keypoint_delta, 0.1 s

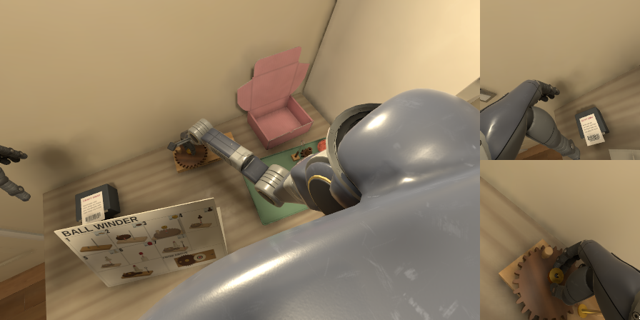R -218 733 438, -6 99 -13, -59 7 80, 22, tips 14 27 124, 24 65 125, 6 64 125, -10 40 64, -21 39 58. L -500 406 175, 0 100 0, 55 0 -84, 96, tips 15 12 123, 21 -106 124, 4 -106 125, -13 -107 122, -28 -104 102. Base. Head -33 62. Camera 796, 0 88 47, 100 0 0

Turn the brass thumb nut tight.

R506499495472502516510500500t503515495i499491497m500492496r500500497l501501497 L500500499499500500499499500
